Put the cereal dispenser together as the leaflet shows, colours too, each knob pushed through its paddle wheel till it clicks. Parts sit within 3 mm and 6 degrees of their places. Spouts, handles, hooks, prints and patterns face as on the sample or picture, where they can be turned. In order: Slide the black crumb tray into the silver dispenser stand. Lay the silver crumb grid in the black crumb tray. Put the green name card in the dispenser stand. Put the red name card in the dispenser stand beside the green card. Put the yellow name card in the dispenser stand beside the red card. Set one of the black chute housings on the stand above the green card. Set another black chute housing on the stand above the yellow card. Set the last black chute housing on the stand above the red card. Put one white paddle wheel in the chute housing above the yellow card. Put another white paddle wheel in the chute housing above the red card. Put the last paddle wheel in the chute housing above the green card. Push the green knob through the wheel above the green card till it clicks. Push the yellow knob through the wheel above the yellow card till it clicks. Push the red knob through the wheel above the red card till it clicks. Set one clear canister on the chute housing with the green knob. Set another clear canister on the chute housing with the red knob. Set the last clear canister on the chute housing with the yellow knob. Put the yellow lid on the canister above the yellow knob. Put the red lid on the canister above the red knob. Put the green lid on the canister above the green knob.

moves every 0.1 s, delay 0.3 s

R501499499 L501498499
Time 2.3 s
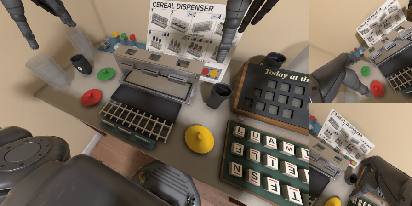C557 R534533312500600500542500591096t515488623i521606624m504606625r487607622l472604602e593498252 L429530330500600500458500409096t515512623i521394624m504394625r487393622l472396602e370532275 E526548

hold
Li501500500r500511501l500502501
Li502500500m501500500r500542494l502524507
Li502500500m502500500r502563467l506554496
Lr503550448l507560468
L501499499l505537455
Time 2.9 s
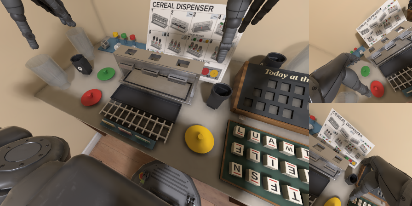C557 R534533312500600500542500591096t515488623i521606624m504606625r487607622l472604602e593498252 L429529330500600500458500409096t515512623i522395624m504394625r487411622l472403606e370532275 E526548

Ll501510466
Ll500500486
Li500502501r500499495l500499494
L502499501501501500500t500494501i500509501m500506500
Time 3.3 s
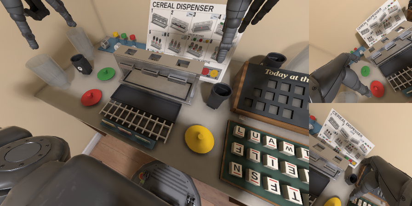C557 R534533312500600500542500591096t515488623i521606624m504606625r487607622l472604602e593498252 L429530330500600500458500409096t515512623i523394624m506394625r490461571l479462566e370532275 E526548

L504498505502501499500t500489501i500514501m500512500
L507498512505503497500t500488501i501512500m500512500
L510499520508505495500t500487500i501510500m500512500
L513499525510506494500t500488500i500511500m500512500
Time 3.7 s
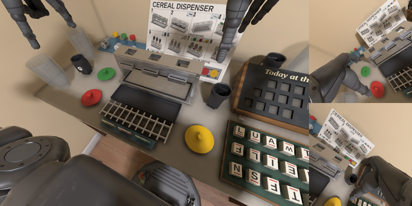C557 R534533312500600500542500591096t515488623i521606624m504606625r487607622l472604602e593498252 L429530331500600501457501410089t515506624i523404626m506400625r490460566l479461560e370533276 E526548

L514499527511506493500t500487500i500511500m500512500
L512498522509505494500t500487500i500511500m500512500
L508498514506504496500t500489500i500512500m501512500
L505498507504502498500t500490500i500513500m501512500
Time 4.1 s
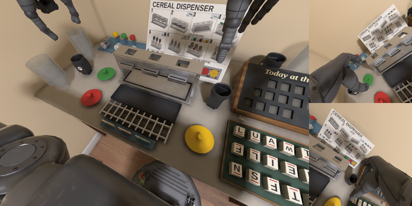C557 R534533312500600500542500591096t515488623i521606624m504606625r487607622l472604602e593498252 L434530341509599513451516414058t515490624i524419626m506416625r490460566l479461560e371537279 E526548

Lt500491500i500513500m500512500
Lt500490500i500506500m500512500
Lt500490500i500505500m500506500
Lt500496500m500504500
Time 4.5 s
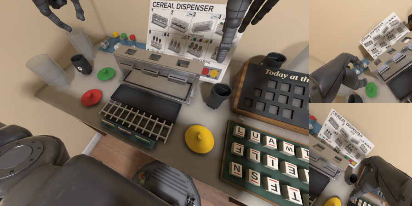C557 R534533312500600500542500591096t515488623i521606624m504606625r487607622l472604602e593498252 L436530346513597519449523417029t515477624i524434626m507431626r490460566l479461560e371538279 E526548

Lt500496500
Lt500497499i499503499m500503499l500500499
L501498498t501491497i499505498m500505498r500500497l500500498
L502497498t500499500i500500499m499500500r499500500l501500500
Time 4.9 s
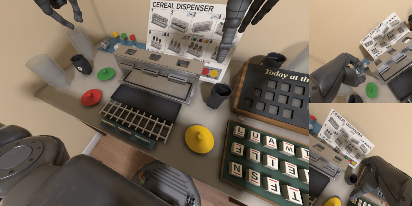C557 R534533312500600500542500591096t515488623i521606624m504606625r487607622l472604602e593498252 L436530346513597519449523417016t515469625i524439626m506438626r490460566l479461560e371537279 E526548

Li501498501m500498501r500500501
Ll500500501
hold
hold
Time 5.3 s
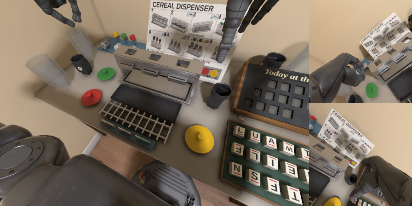C557 R534533312500600500542500591096t515488623i521606624m504606625r487607622l472604602e593498252 L436529346513597519449523417010t515466624i524440625m506440625r490460566l479461559e371538279 E526548

R500498498 L500498498
R500493497e499499502 L500492497e499493497
R499484497501500500500e498494502 L500483497e498484496
R500475497e497488501 L500474497e500482502
R500470497e496484500 L500470497501501500500e509496523
R501475498e496484500 L501474499e511500526
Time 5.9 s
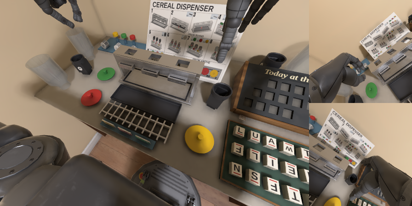C557 R534533312500600500542500591096t515488623i521606624m504606625r487607622l472604602e593498252 L436529345513597519449523417012t515467624i524439626m506439625r490460566l478461560e371538279 E526548

R501478500e496483499 L502477501500500500500e512498523
R501480501e497483499 L502478501e510491515
R502480500e497483499 L502478500e504482504
R502485500e498485499 L502484500e494474489
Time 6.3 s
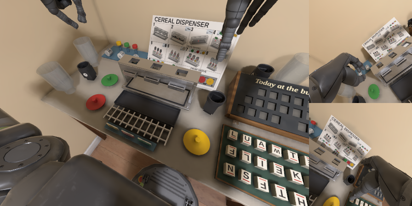C554 R537533317500600500543499590096t515488623i521606624m504606625r487607622l472604602e594502257 L439529351514597519448524418012t515467624i524439626m506439625r490460566l478461560e377545293 E526548

R502492500e499492501 L502492500499500501500e494481489
R501499500 L502498500e498493497
Le500501500
hold
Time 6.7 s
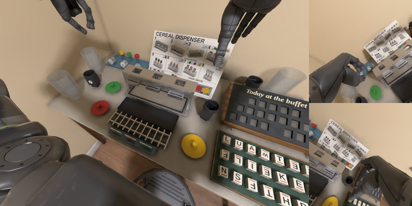C552 R539536322500600500543500590096t515488623i521606624m504606625r487607622l472604602e596507261 L442532356513597519448523418012t515467624i524439626m506439626r490460566l478461560e379548298 E526548

R501498499500500500500
hold
B498500502
B489500509
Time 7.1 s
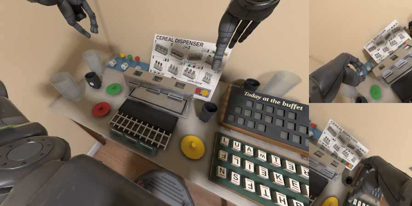C552 R540538323500600500543500590096t515488623i521606624m504606625r487607622l472604602e596508262 L442534357513598518448522418012t515467624i524439626m506439626r490460566l478461560e380549298 E526548

R500498498 B475500520
B462499530
B451498539
B444498544
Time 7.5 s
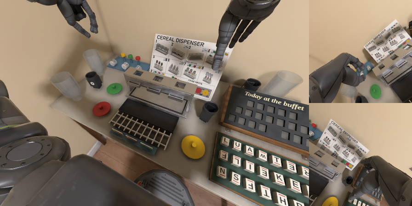C552 R539538323500600500543501590096t515488623i521606624m504606625r487607622l472604602e594508259 L442534356513598517448521417012t515467624i524439626m506439626r490460566l478461560e377549294 E526548

L501499498 B442498547
B445498545
L504500503500500500500 B450498541
B460499533
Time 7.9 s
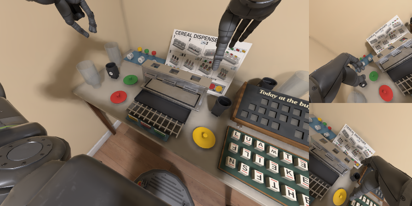C552 R539537322500600500542499591096t515488623i521606624m504606625r487607622l472604602e596508261 L442533356513597518448522418012t515467624i524439626m506439626r490460566l478461560e380548297 E526548

B472499523
B486500511
hold
hold
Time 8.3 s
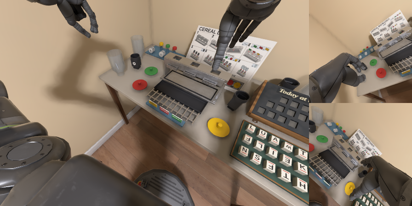C552 R540537323500600501543499590096t515488623i521606624m504606625r487607622l472604602e597508263 L442533357513597519448523418012t515467624i524439626m506439626r490460566l478461560e380549298 E526548

hold
hold
hold
hold
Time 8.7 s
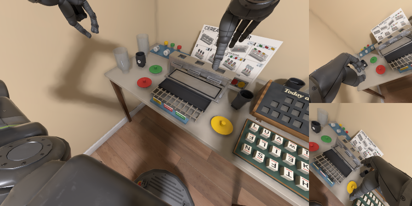C552 R540538323500600500543500590096t515488623i521606624m504606625r487607622l472604602e596508261 L442534357513597518448522418012t515467624i524439626m506439626r490460566l478461560e380549298 E526548

hold
hold
L506503500
L511508500
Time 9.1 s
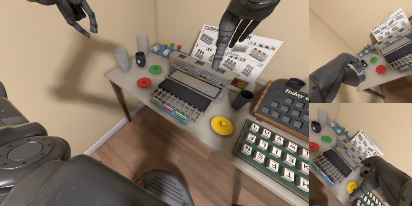C552 R540537323500600500543500590096t515488623i521606624m504606625r487607622l472604602e596508262 L442533357513597519448523418012t515467624i524439626m506439626r490460566l478461560e380549298 E526548

L520516500500501501500
L528524500499501501500
L536531502499502501500
L540535502499502501500
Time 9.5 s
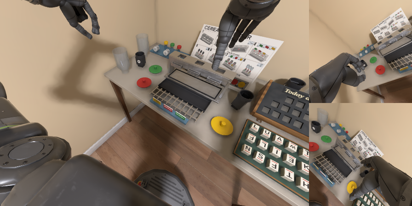C552 R540537323500600500543500590096t515488623i521606624m504606625r487607622l472604602e596508262 L444536357513597518448522418012t515467624i524439626m506439626r490460566l478461560e380549298 E526548

L542537502499502501500
L542537502
L542537501499501501500
L542537501499502501500
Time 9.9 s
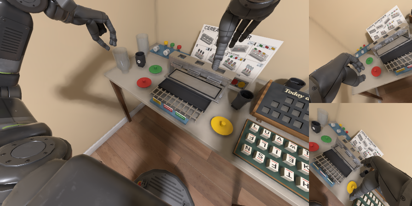C552 R540537323500600500543500590096t515488623i521606624m504606625r487607622l472604602e596508262 L456547358512598517446520418012t515467624i524439626m506439626r490460566l478461560e384554303 E526548

L542537501499502501500
L541537501499502501500
L541537501499502501500
L541537501
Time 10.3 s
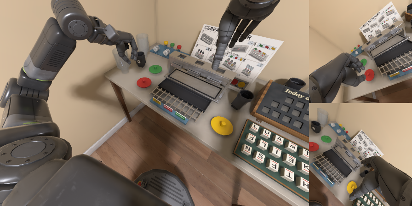C552 R539537323500600500543500590096t515488623i521606624m504606625r487607622l472604602e596508262 L473563359511598515444518419012t515467624i524439626m506439626r490460566l478461560e393564312 E526548

L541537501499501501500
L541536501499502501500
L541537501
L541537501500502501500
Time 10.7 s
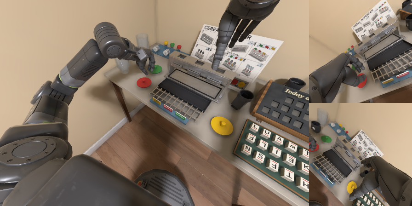C552 R539537323500600500543500590096t515488623i521606624m504606625r487607622l472604602e596508262 L492581360510599513442516420012t515467624i524439626m506439626r490460566l478461560e408577319 E526548

L541538501499501501500
L541537502499501501500
L541537501499502501500
L540535501
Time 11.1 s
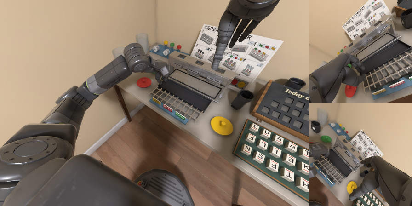C552 R539537323500600500543500590096t515488623i521606624m504606625r487607622l472604602e596508262 L508596361508599511439514422012t515467624i524439626m506439626r490460566l478461560e421586322 E526548

L537533501500501501500
L532529501500501501500
L524521500500501500500
L515513500500501500500
